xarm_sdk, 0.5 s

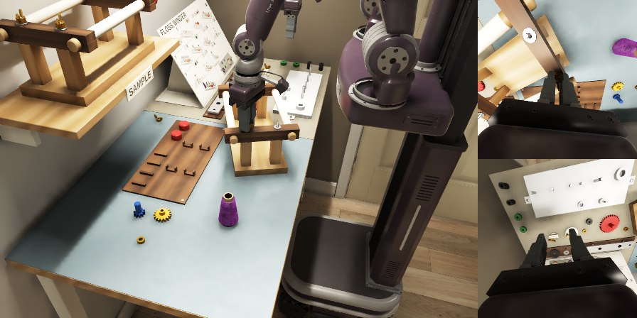R 338 -348 199, -1 0 -100, 1 100 0, 45. L 364 216 150, 0 -1 -100, 32 95 -1, 14. Base. Camera 177 1026 700, 19 -76 -63, -97 -26 1
right.set_servo_cartesian([338.1, -347.9, 199.0, -179.8, -0.5, 179.6])
right.set_gripper_position(409)
left.set_servo_cartesian([363.8, 215.7, 150.4, -179.6, 0.0, 161.1])
left.set_gripper_position(127)
base.move(0.0, 0.0, 0.0)

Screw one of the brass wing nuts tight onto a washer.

right.set_servo_cartesian([338.1, -347.8, 199.2, -179.7, -0.4, 179.6])
left.set_servo_cartesian([362.9, 216.0, 149.7, -179.8, 0.4, 96.8])
left.set_gripper_position(73)
base.move(0.0, -0.1, 0.0)
